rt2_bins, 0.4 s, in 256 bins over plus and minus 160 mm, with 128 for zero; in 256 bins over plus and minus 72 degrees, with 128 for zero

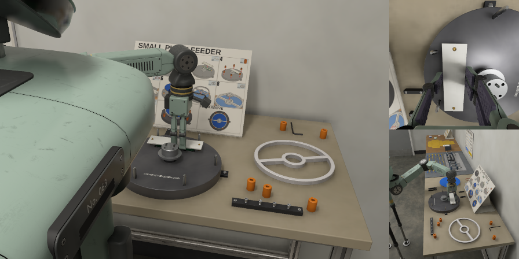R 739 -113 60, 0 0 -100, -100 0 0, 47. Base. Camera -221 -300 589, 88 13 -45, 17 -98 4

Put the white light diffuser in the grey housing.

0 128 128 128 128 128 128 123 128 128 128
